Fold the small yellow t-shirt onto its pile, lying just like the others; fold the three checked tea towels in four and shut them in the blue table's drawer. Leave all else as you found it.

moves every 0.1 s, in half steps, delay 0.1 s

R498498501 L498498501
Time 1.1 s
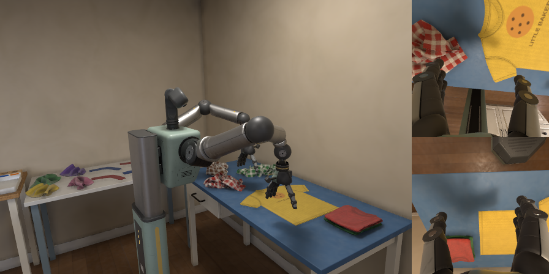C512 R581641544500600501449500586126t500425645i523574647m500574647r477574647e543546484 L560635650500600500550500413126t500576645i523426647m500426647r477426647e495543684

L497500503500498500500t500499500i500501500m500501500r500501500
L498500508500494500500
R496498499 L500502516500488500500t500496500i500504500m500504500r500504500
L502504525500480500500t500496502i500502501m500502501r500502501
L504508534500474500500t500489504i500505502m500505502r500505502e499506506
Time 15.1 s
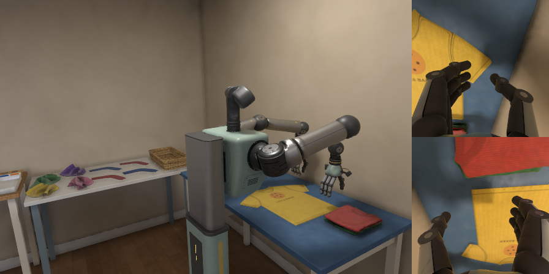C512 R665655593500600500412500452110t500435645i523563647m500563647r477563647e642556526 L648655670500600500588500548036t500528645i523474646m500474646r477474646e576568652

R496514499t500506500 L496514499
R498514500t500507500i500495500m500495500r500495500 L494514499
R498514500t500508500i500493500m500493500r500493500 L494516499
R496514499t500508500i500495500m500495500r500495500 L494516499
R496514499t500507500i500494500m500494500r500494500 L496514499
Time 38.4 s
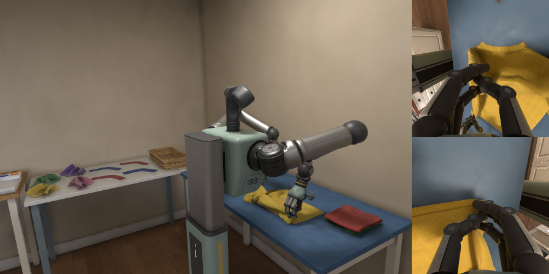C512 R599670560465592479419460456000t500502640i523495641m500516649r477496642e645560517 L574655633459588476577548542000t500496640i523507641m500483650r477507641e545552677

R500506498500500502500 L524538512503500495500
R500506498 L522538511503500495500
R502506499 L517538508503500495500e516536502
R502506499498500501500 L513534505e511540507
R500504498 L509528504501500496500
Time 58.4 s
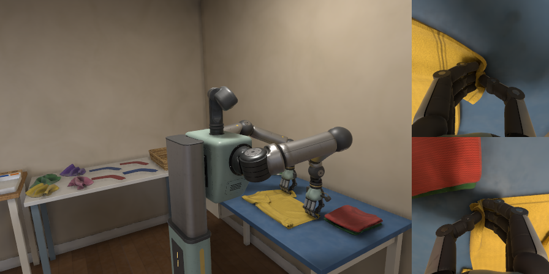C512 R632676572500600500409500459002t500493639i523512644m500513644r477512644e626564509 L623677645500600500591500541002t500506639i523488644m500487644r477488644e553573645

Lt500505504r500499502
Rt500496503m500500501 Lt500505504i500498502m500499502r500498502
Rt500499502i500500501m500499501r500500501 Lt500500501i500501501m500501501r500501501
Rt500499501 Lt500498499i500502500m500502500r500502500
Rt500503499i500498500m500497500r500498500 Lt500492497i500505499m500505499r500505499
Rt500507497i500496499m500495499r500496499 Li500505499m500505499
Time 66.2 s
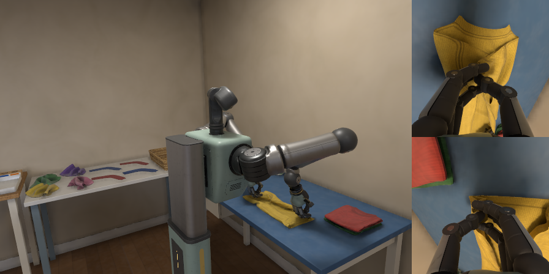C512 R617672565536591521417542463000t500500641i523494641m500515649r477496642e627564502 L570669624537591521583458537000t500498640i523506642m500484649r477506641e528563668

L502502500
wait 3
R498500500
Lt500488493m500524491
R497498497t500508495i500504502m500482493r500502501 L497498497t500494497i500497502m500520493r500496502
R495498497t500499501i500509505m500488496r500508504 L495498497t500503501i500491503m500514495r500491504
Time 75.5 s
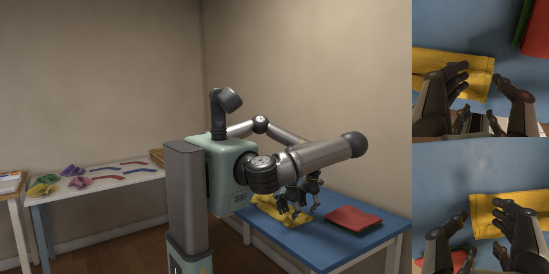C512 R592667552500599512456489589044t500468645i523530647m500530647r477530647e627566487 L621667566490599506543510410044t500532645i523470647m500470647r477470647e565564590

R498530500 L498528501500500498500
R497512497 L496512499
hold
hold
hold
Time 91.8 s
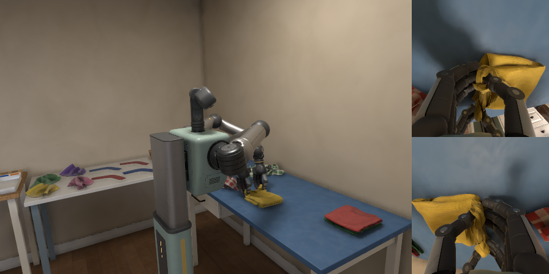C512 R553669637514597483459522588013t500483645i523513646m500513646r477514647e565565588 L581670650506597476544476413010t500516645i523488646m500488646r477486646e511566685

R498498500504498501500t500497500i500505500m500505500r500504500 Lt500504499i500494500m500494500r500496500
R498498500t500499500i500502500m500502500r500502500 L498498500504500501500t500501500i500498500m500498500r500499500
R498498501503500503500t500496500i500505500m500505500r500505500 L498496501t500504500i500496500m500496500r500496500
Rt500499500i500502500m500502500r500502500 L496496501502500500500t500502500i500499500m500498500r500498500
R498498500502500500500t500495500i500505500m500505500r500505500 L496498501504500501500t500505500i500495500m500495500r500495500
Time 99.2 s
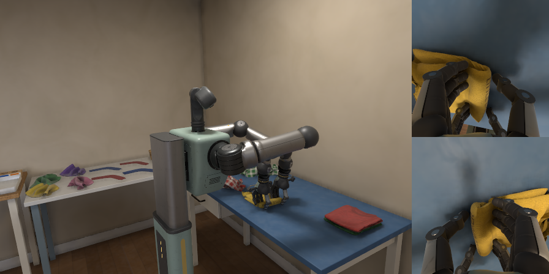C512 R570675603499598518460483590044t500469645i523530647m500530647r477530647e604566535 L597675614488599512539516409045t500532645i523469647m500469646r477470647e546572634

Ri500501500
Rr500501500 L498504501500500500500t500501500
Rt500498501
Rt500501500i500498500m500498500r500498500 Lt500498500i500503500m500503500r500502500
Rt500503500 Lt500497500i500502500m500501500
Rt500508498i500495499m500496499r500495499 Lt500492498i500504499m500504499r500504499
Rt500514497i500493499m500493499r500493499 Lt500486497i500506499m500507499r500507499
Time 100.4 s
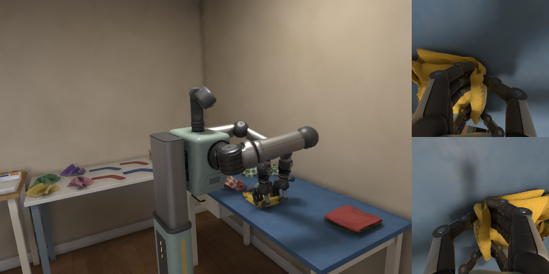C512 R570675603499598519460482590015t500488640i523518645m500520645r477520644e604567535 L597675614488598513539517409012t500510639i523483644m500481645r477482645e546572634

Rt500496503i500500501m500498501r500499501 Lt500506503i500499501m500500501r500500501
Rt500495503i500501501r500499501 Lt500510503i500496501m500498501r500497501
Rt500496502 Lt500512503i500495501m500496501r500496501
L496502499t500511503i500495501r500496501
Rt500498501m500499500r500500501 Lt500507502i500497501m500497501r500496501
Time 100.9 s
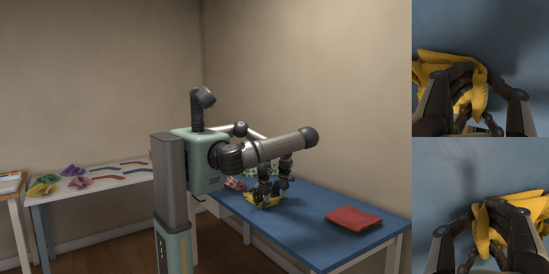C512 R570675603499598519460482590021t500482644i523519646m500520646r477520646e604567535 L598675614488598513538517409027t500523644i523478646m500478646r477479646e546572634

Rt500498501 Lt500500501i500501501m500501501r500500501
Rt500498501i500501501 Lt500496499i500501500m500501500r500501500
Rt500497501m500500501 Lt500489497i500505499m500504499r500505499
Ri500501501r500501501 Lt500485495i500507498m500507498r500508498
Rt500500501i500499500m500498500r500498500 Lt500482493i500510497m500509497r500510497
Rt500503500m500499500r500499500 Lt500486494i500509497m500509498r500510497
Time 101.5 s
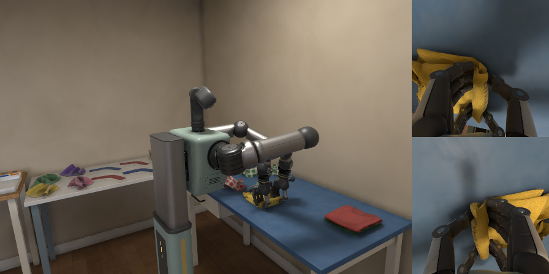C512 R570675603499598519460482590023t500480645i523520647m500520647r477520646e604567535 L597675614488598513539517409015t500514642i523483645m500482645r477482645e546572634

Rt500507498i500496499m500496499r500497499 Lt500492497i500506499r500507499
Rt500511496i500495498m500494498r500495498 Lt500497500i500502500m500505500r500504500
Rt500513495i500493498m500492498r500492498 Lt500496499i500502500m500507499r500505499
Rt500514494i500492498m500491498r500491498 Lt500496499r500505499
Rt500516493i500491498m500489497r500490498 Lt500490496i500506499m500510498r500508498
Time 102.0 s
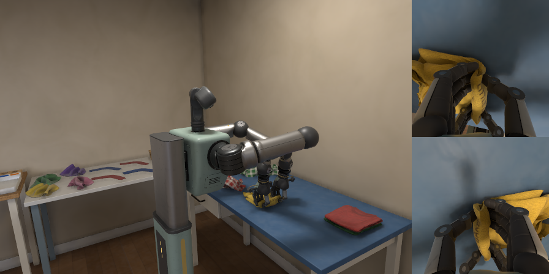C512 R570675603499598519460482590011t500489642i523514645m500518646r477516645e604567535 L597675614488598513539517409008t500509641i523488644m500484645r477487645e546572634

Rt500515493i500491497m500488496r500490497 Lt500487494i500507498m500511497r500509497
Rm500487496r500490497 Lt500487494i500507498m500512497r500509497
Rt500513493i500493497 Lt500486494i500506498r500510497
Ri500493498r500491497 Li500506498m500513496
Rt500513493m500486496 Lt500486493i500506498
Li500507498m500514496
Rt500514493r500491497 Lr500510496
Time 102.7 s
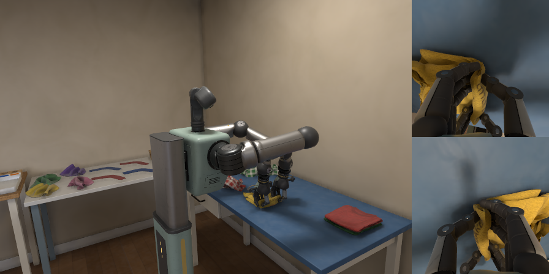C512 R570675603499598519460482590006t500493641i523507644m500517646r477512645e604567535 L597675614488598513539517409006t500508641i523491645m500484646r477489645e546572634

Lt500485492
Li500507497r500511496
Lm500514495
hold
R499500496i500495498 L498500500
R499496498 L498494500
R496486499r500491497 L498484501
R494472501t500514493m500485495 L495472503
R493460504 L495460505
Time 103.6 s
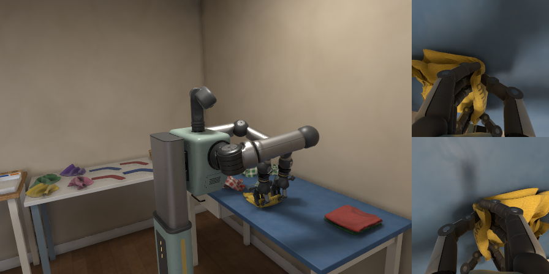C512 R570671603499598519460482590005t500494641i523506643m500517646r477511645e604565534 L597671614488598513538517409006t500508641i523492645m500484646r477490645e545570635

R494454507 L494454507
R494456507i500495498r500491497 L494454507e492460500
R494460507t500514492m500485495 L494460507e493462496
R495470505 L495468505
R495480503t500515492 L495480503
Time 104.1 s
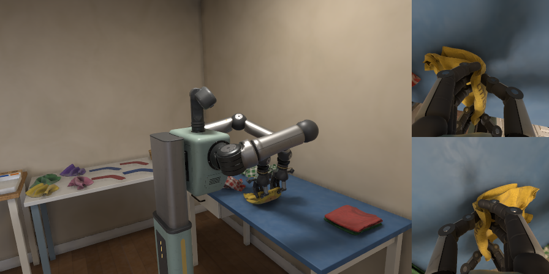C512 R569661605499598519460482590005t500494641i523505643m500517647r477510645e603558533 L596661616488598513538517409006t500508641i523492645m500484646r477490645e543561636

R498490501 L498490501
hold
R498498500m500484495
hold
Rr500491497
Ri500496499
Rm500484494
R496500501r500491496 L495500503
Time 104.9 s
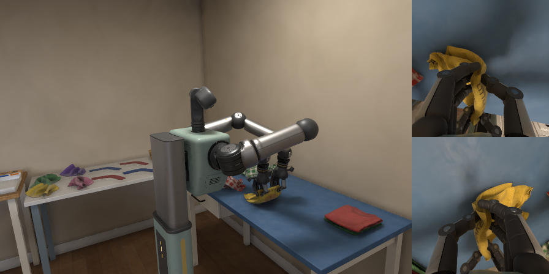C512 R569660605499598519460482590005t500494641i523504643m500516647r477509645e603557533 L596660616488598513538517409006t500508641i523492645m500484646r477490645e543560636

Rt500516492
L497498503
hold
Ri500496498m500483494r500491496
R496496499t500516491 L496496501
R495492503r500490496e497490503 L495492503
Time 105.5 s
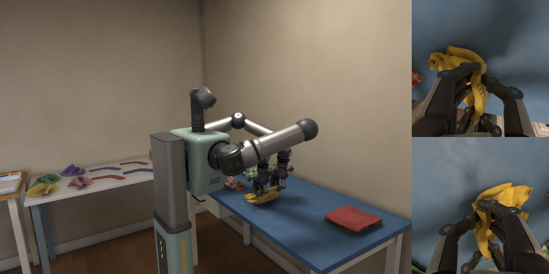C512 R569660605499598519460482590005t500494642i523503643m500517647r477509645e602557534 L596660616488598513538517409006t500508641i523492645m500484646r477490645e543560637

R494484507498500500500 L494484507498500500500
R491472512496502499500 L491472512497500497500
R488460518496502499500 L488460518497500497500e483464521
R484446523495500497500 L484446523494500499500e477450521
R484436525493500496500 L484434525494500499500
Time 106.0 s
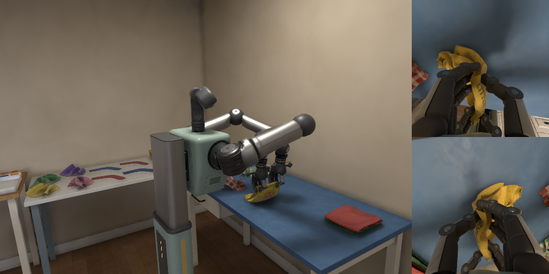C512 R567652608500599516460486590005t500494642i523502643m500517647r477509645e599551538 L594652620489599510539514409006t500508641i523492645m500484646r477490645e539552642

R484432525493500496500 L486432525494498499500
R486430523493502496500 L488432526495498497500
R489430520495502495500e467454519 L491430522495500495500e467454519
R491424521497500493500e466450513 L491424521497500493500e464442506
R491418521500500492500e467452509 L492418519502500492500
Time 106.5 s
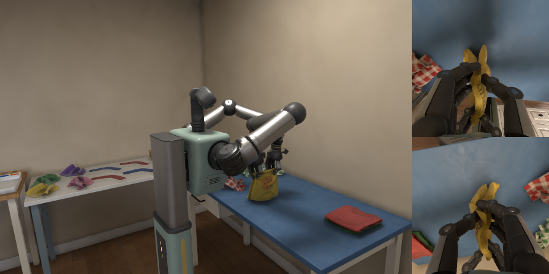C512 R565633615504599511460492591005t500494642i523502642m500517647r477509645e591538543 L592633626493600506540508409006t500508642i523492644m500485646r477490645e529538648

R495416521502502492500e466454506 L495414519502500492500
R499418522502502490500e464454504 L499418522502500492500
R501426521502500490500e456448502 L501426521502500492500
R504440517502500490500e455448500 L506440518502500490500
R509456512502496490500e465464500 L507456512500496490500
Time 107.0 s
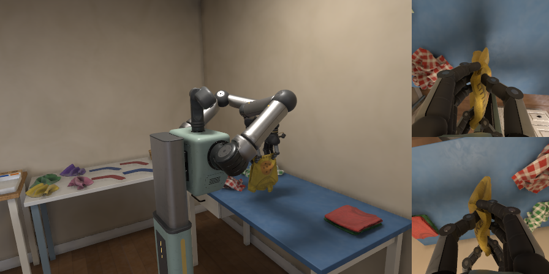C512 R565613620513598512460494591005t500494642i523502642m500517647r477509645e580524543 L592613632502600508540507409006t500508642i523492644m500484646r477490645e520527649

R515472508498486489500e479480501 L510474509500486490500
R522484501496476489500e486486499 L516484510499476487500
R530488497497472487500 L519488508497470487500
R535488492497472487500 L519490507495468486500
R541488485497472487500 L521490507497470487500
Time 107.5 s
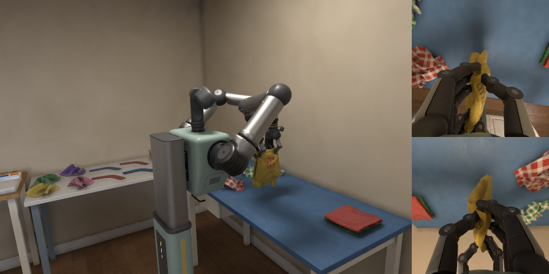C512 R572608621520597514442501581005t500494642i523502642m500517647r477509645e576520541 L597608635511599507559499419006t500508641i523492644m500484646r477490645e518527653

R545488482497470487500 L523490507497470487500
R550492479497470485500 L525490506497470487500m500514495
R553492477497470485500 L527492506497468485500
R555492476497472487500 L527494506497468487500
R557494476497472487500 L530496505497470487500
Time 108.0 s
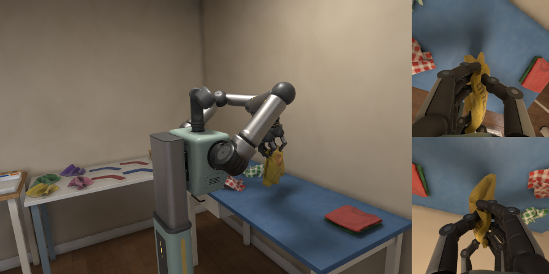C512 R586606616528594518422511562005t500494642i523501642m500517647r477508645e579519532 L605606637520597509579489440006t500508641i523492644m500484646r477491645e519529654

R559496477495470486500 L530496505497470485500
R559496477495470486500 L530496505497470485500
R558496479497472487500 L529496507497468487500
R558496481497472487500t500516491 L530496505495470486500
R559498483495472486500 L530498505495472486500
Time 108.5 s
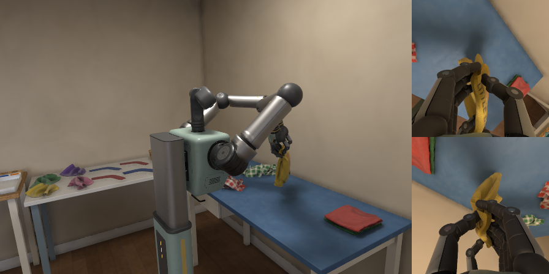C512 R603606611533591523410523538005t500494642i523501642m500517648r477509646e583520522 L614605638529595513590477464006t500508641i523492644m500484646r477491645e522532654

R557498485493474486500 L530500505493472486500
R559498487491476486500 L530500503493472486500
R560498489491476486500 L530500503493472486500
R560500489491476486500 L533500500493474486500
R562500488491476486500 L535500498493474484500
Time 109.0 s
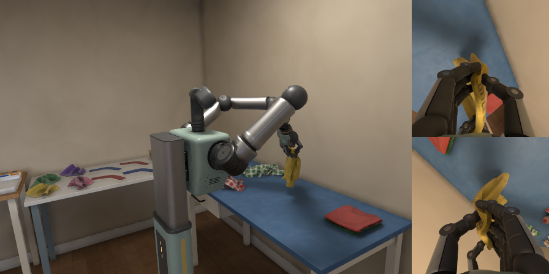C512 R620606608539589525408536514005t500495642i523501642m500517648r477510646e585522518 L623605638538592514593464490006t500508641i523492644m500485646r477491645e526536652

R566500489493476486500 L536500496493474484500
R568500489493476486500 L536502494493472486500
R568502489491476486500 L538502495491472486500
R570502490491476486500e526532494 L539504493491474486500
R574502493491474486500e530538493 L541502493493474486500
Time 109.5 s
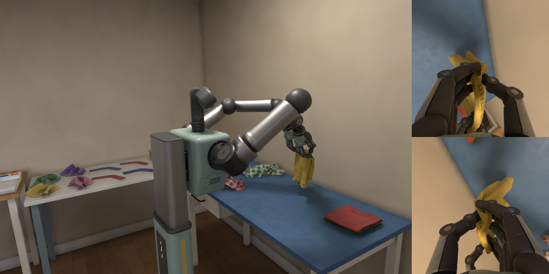C512 R639606607543586528413548490004t500495642i523501642m500517648r477510646e589527515 L635606636546587518586452516006t500508641i523493644m500485646r477491645e531541647

R576504493491476486500e525534498 L542502489493472486500
R576504493491476486500e525536500 L542504487493472486500
R572504492493478488500e522534501 L540504489493476486500
R561502494494482488500e517528506 L533502491494480488500
R546502496494486490500e515526506 L524502493494484490500
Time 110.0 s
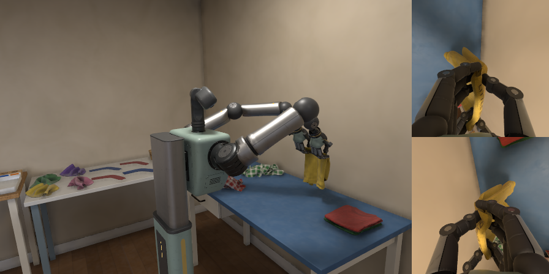C512 R659608605546583532423556468004t500495642i523501642m500517648r477509646e595535515 L647608632551583523574444538005t500508641i523493644m500485646r477490645e538547636

R529500499496490493500e515524506 L513500497497488493500
R516498500e511518505 L506500501499492496500
R506498499500498498500
R500498498
hold
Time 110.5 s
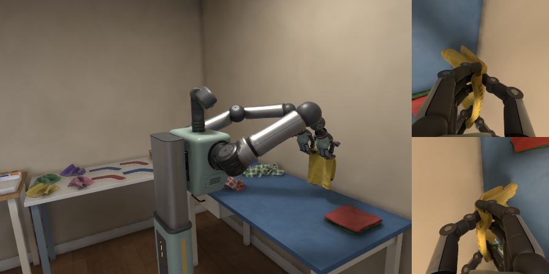C512 R664608605547582534427557462004t500495642i523501642m500517648r477509645e597538514 L650608631552582525570443543005t500508641i523493644m500485646r477490645e540549632

hold
hold
B501497500
B502489500
B504477500
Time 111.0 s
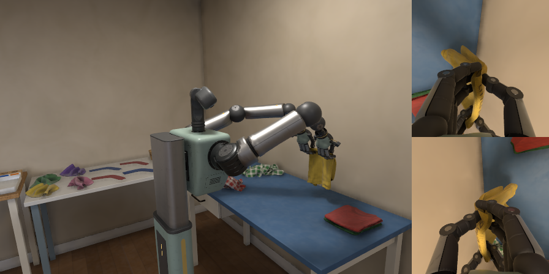C512 R664608605547582534427558462004t500495642i523501642m500517648r477509645e598538513 L651608631552582525569443543005t500508641i523493644m500485646r477490645e541549631

B506466500
B509456500
B510450500
B511445500
B511441500
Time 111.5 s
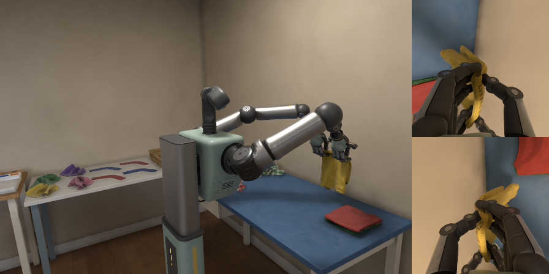C512 R681608586547582534427557462004t500495642i523501642m500517648r477509645e614538495 L667608612552582525570443543005t500508641i523493644m500485646r477490645e558549613

B511439500
B511441500
B511445500
B510450500
B508456500
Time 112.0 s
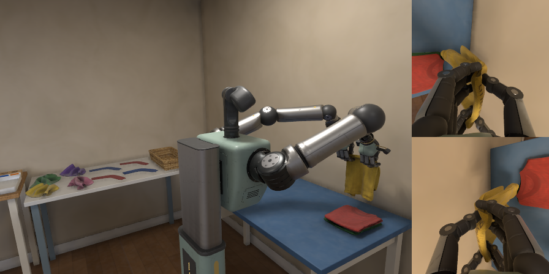C512 R702608562547582534427557463004t500495642i523501642m500517648r477509645e635538471 L688608588552582525570443543005t500508641i523493644m500485646r477490645e578549589

B506466500
B505476500
B503488500
hold
hold
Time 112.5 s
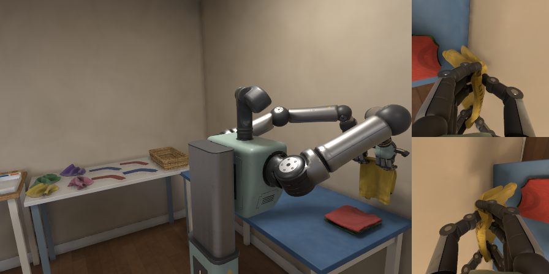C512 R710608553547582534427557462004t500495642i523501642m500517648r477509645e642538463 L696608579552582525570443543005t500508641i523493644m500485646r477490645e586549581

hold
hold
hold
hold
hold
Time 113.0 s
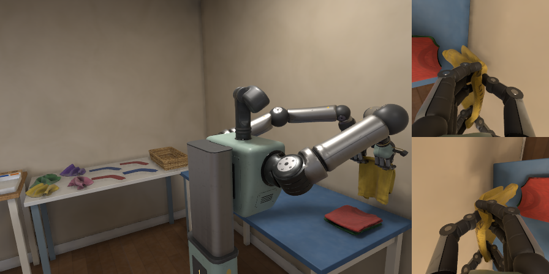C512 R710608554547582534427558462004t500495642i523501642m500517648r477509645e642538463 L696608580552582525570443543005t500508641i523493644m500485646r477490645e586549581

hold
hold
hold
R496498499500500500500 L496498499
hold
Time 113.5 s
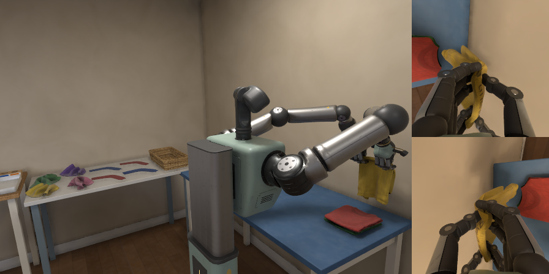C512 R709608554547582534428558462004t500495642i523501642m500517648r477509645e642538463 L696608580552582525569443543005t500508641i523493644m500485646r477490645e586549580

hold
Rm500482493
hold
hold
hold
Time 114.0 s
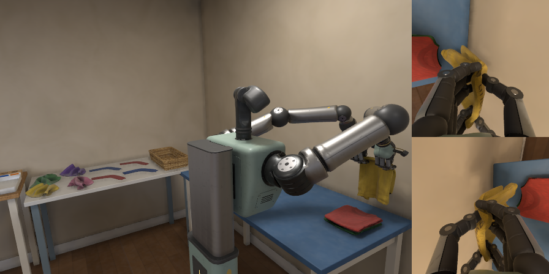C512 R709608554547582534428558462004t500495642i523501642m500517648r477509645e642538463 L696608580552582525570443543005t500508641i523493644m500485646r477490645e586550580

hold
hold
hold
hold
hold
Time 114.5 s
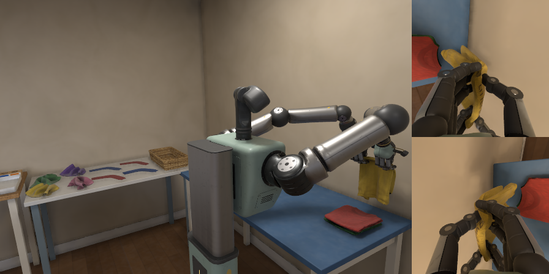C512 R709608554547582534428558462004t500495642i523501642m500517648r477509645e642538463 L696608580552582525570443543005t500508641i523493644m500485646r477490645e586550580

hold
hold
hold
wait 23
R501502504 L496502507i500506498
R504510507 L499510512
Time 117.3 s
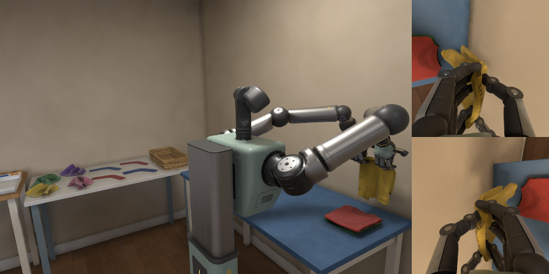C512 R710608554547581534428558462004t500495642i523501642m500517648r477509645e643539463 L696608580552582525570443543005t500508641i523493644m500485646r477490645e586550580

R507522512 L502520517
R510530517500502500500 L504528519
R508532516 L502532519r500510496
R502530511 L496530516
R489524502500502502500 L484524507
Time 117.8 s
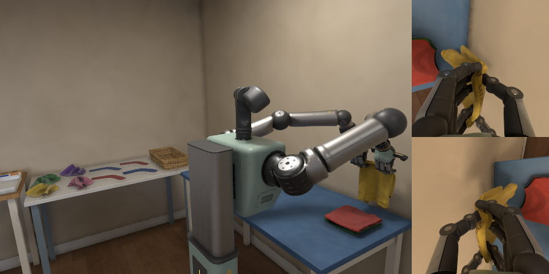C512 R712616558547582534427557462004t500495642i523501642m500517648r477509645e645543467 L698616583552582525570443543005t500508641i523494644m500485646r477490646e587554582

R478518491 L474516496500502502500t500484492
R463510481500502502500 L460510487
R455508475500502502500 L450508478498500501500
R449508474500502502500 L444508477m500515495
R447510473497502503500 L444510477499500504500
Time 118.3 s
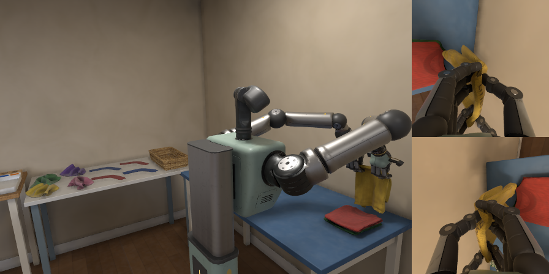C512 R703620553546583533426556462004t500495642i523501642m500517648r477509645e645543461 L689620579551582524570444544005t500507642i523493644m500484647r477490646e584552591

R451512474e497494479 L448512477
R456516475499500504500e496496481 L454516479499500504500i500506497
R460520478e500504482 L457520482
R462520479 L459522484499502504500
R463524481498502501500 L460524485
